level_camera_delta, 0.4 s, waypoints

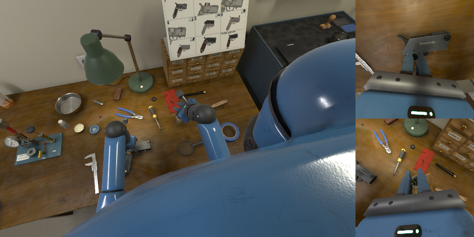R 3 667 400, -41 71 57, 60 -25 76, 19. L -240 808 249, 0 100 0, 99 0 -15, 14. Base. Head -29 63. Camera 872, 0 89 46, 100 0 0

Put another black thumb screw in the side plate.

L500512500500500500495 B500500500 E500500
